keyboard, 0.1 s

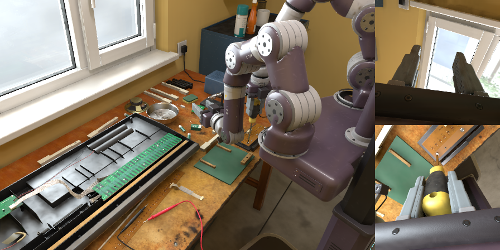R 278 614 995, 0 100 -1, 96 0 29, 33. L 77 620 1031, -44 6 90, -90 0 -44, 50. Base. Camera 1553, 2 57 82, 100 -4 0

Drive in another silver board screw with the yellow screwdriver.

R> f2 x32
